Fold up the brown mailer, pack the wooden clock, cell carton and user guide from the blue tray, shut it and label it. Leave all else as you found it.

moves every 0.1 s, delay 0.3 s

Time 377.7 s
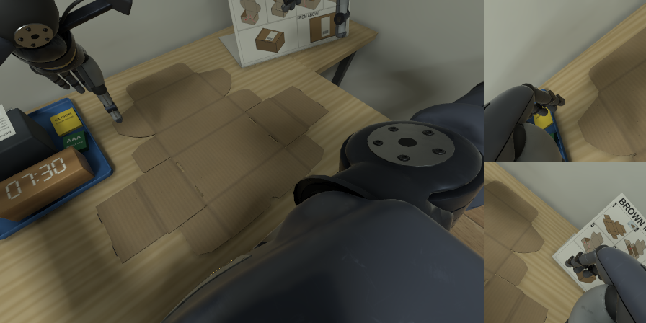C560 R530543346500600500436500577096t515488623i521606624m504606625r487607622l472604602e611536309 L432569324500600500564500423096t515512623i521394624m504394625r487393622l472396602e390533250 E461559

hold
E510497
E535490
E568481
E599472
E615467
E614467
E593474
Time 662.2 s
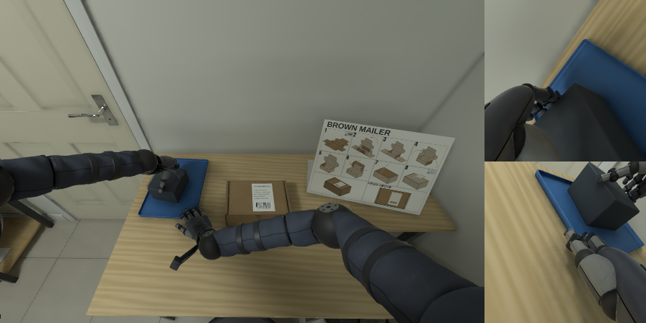C549 R458684322493599510443488581029t556604575i527642597m504653603r482645597l460623586e549606296 L427661371480598497478493403096t515524618i522391623m505394625r489394622l472399604e390568295 E500548

Ri499500501m503497502 L499501508500523500500
Ri499500502m503498501 L499501508501522500500
Ri500499502m504499500 L500501506501521500500t486459505i501526506m501513501r500509502e500505499
Ri500500501m504499499 L500501506501521500500e497514494
Ri500499501m504499499 L500501505501522499500t487459506e497520493
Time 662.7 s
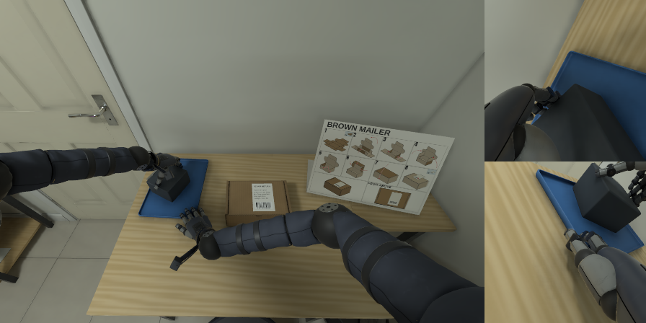C549 R458684322493599510443488581030t556604575i527643596m504653602r482645597l460623586e549606297 L426661374481598503452493413096t514524618i522391623m505394625r489394622l472399604e391565296 E500548

Rm504501497 L499501505501523499500
Rm503500497 L498501505501524499500
Ri500498502m503502496 L497501506501524499500t487459506
Rm502502495 L496501505501524499500
Ri500498503m500498500 L494501505501524499500
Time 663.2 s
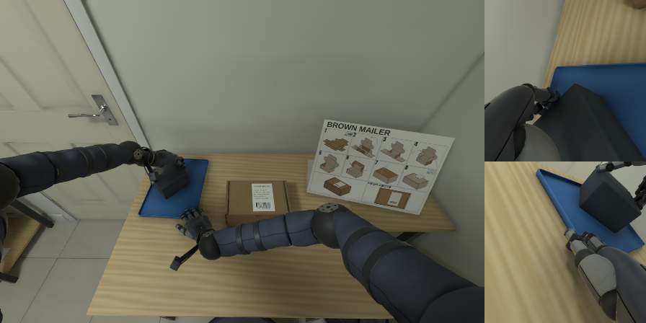C549 R458685322493599509443489581031t556604575i527644595m505655600r482645597l460623586e549606297 L425661377483598510424493436096t515524618i522391622m505394625r488394622l472399604e391573295 E500548

Rm498498502 L493502504501525498500t479458505r501506501
Rm497495507 L491502505501525498500
Ri501495506r497498503 L490502505501525499500
Ri501493508m499499502r496496504 L489502505501525498500t495454506i499530506m499513501r499504501
Ri502492509m499499502 L491502504501521497500
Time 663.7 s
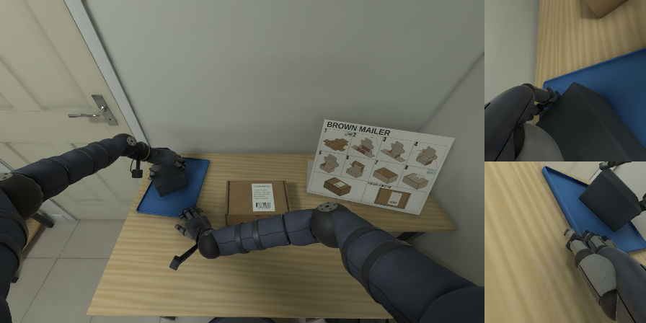C549 R457685322494599508442490581033t556604575i526647592m506655597r485648594l460623586e548605297 L423660379487598515406493467096t524524619i522390622m505394625r488396623l472399604e398580297 E500548

Ri501493509m499499502r497494506 L495502501500513497500
Ri500493509r500499501 Lt486457506i501532507m500516501r501506501
Ri499492510m498498503r501501500 Lt481458505
Ri499489512 Lt478462505i502531507m502515500r501505501
R504506500i499489513m497497504 Lt476463505
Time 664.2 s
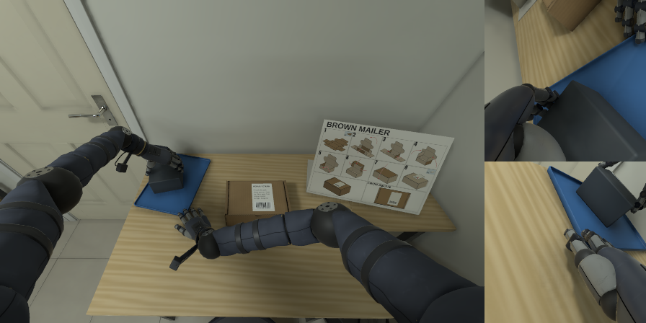C549 R457684321493599509442489581033t556604575i528648591m506655599r481644598l460623586e548605297 L420660381490598518401491493096t533520619i519388621m503393625r487396623l472399604e409582303 E500548

R507507500i499489513m497496505 L498501498500504497500t474470505i503528507m502513501r502504501
R510508500i498489513 L498501497501505497500t471476504i504525507m502511501
R515508499i498487514 L498501496501506496500t469481503i504522507m503510501r502503500
R519508499i497486514m496495506 L498501496500507497500
R522508500m495493508 L499501497500507497500t470481502m502510501
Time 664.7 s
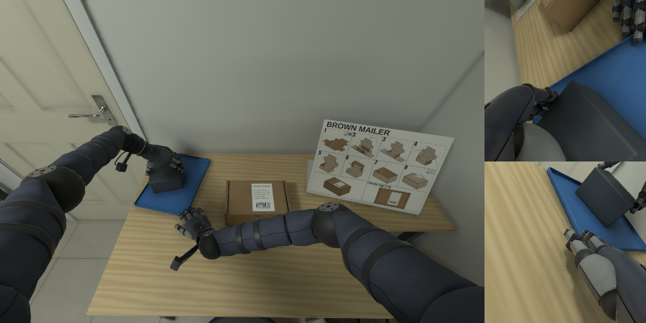C549 R458684321493599509442488580033t556604575i528647593m506656599r482645598l460623586e550605297 L420660381490598518401491494096t532520620i519388621m504393625r488395622l472399604e408582303 E500548

R522508502m494491511 L500501498
R518509502m495491511 L500500497500506498500
R511507502i494490510m501500499e502496503
Ri497498502m501500500 Lt482481503i503523507r501506502
Rm501500500
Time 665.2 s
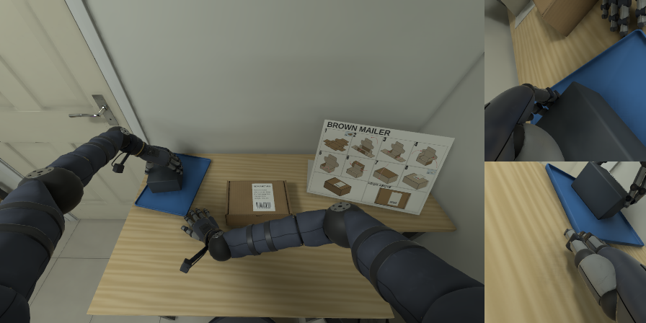C549 R465685321493599510441488580027t556604575i528639601m502652604r482645598l460623586e557606297 L420660379493598519400493498096t521521620i521387621m505392625r488393621l472399604e407582302 E500548

Ri496499501 Lt484481503
Ri496500500m500499501 Lt486480503i503522506
R504495499m500498502 L501501498
R507477494i498500500 L501502498t487481503i503521506
R514465487499501499500i500502498 L501503498500503500500t488480504m501510501r500506501
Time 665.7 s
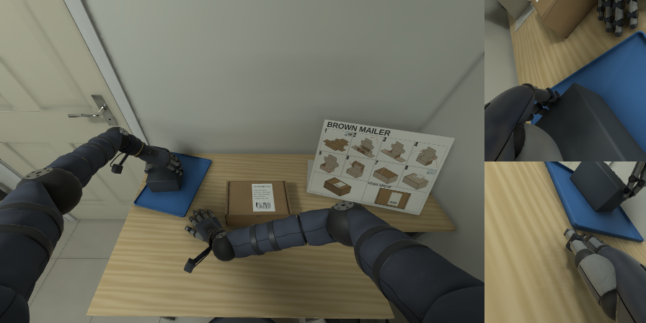C549 R467685320493599509441489580029t556604575i527640600m505655601r482645598l460623586e558605297 L420660379494598519400494499096t519522619i521388622m505392625r488394622l472399604e408582302 E500548

R526467479501500501500i502503497m500500499e532488505 L501504496500501500500t488479504i503522506
R537475474503500502500e541492499 L502504495500498500500t489478505m500511501
R543479471504500502500m500501499e546495492 L502504493500496500500t492476505i502523506
R544481470504500503500i501501499e547496487 L502504492500494500500t496475505r500507502
R545482469504500503500l500500499e547495484 L502503491499493501500t501474506m500511501e481495490
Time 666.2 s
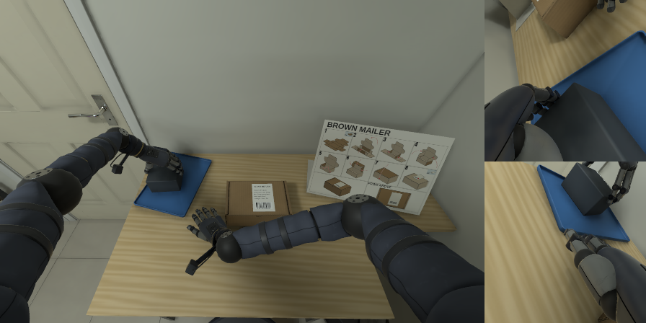C549 R475672313493599510442488581029t556604575i525643598m504652603r482645598l460623586e571600299 L420660379494598519400494497096t517522619i521389622m505392625r488393622l472399604e405582300 E500548

R546482469504500503500e547494480 L503503491499493501500t506473506i501523506m500512501r500509502e483494491
R546482468503500503500e547492477 L503503492500493501500t511472506m499514501r499511503
R545482468503500503500e546490473 L502503494500494501500t513471506i500524506
R545482469504500503500e546487469 Lt516471506i499526507r498511503
R536485475503500502500 Lt517470505m497516501r497512503
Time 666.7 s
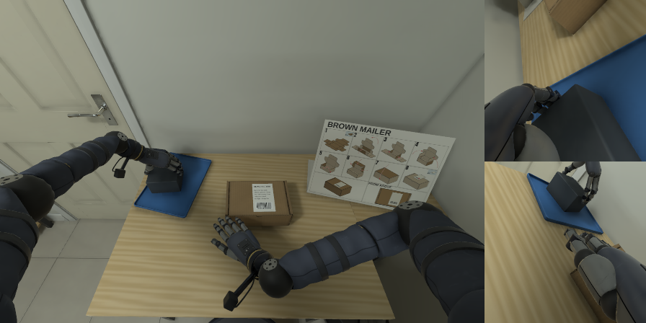C549 R498662298487598518443478580030t556604575i527644597m504654602r482645598l460622585e596597289 L421660376493598518401495485096t510522619i522390622m506391625r489391621l472399604e396580295 E500548

R519492486 Lt518469505i498528506
R505498496500500500500 Lt519468505i498530507
Lt518470504i498529507
Lt519469504
L498504499t508479505i499515505m498509501r498506502
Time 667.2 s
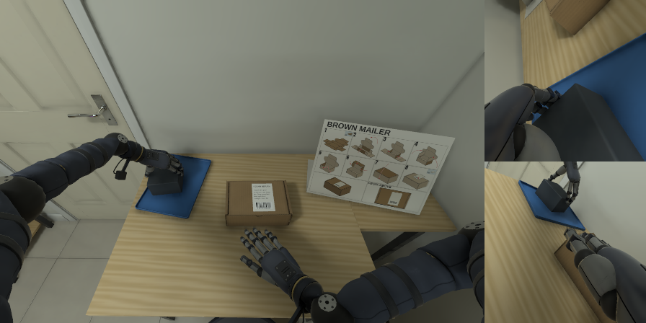C549 R515655286484596522444472578030t556604575i527644597m504654602r482645598l460623585e611593279 L421660375492598518401494485096t515521620i521389622m505391625r488391621l472399604e395580295 E500548

Lt500499500i500502501m500501500r500501500
L498503499t499502499i501500500m500499500r500499499l500499499
L498502499t500503498i500500499m500498499r500498499l500497498
L498495500t502503498i500499499m500497498r500497498l500495497
L498484500t502505496i500496496m500494495r500492495l500491495
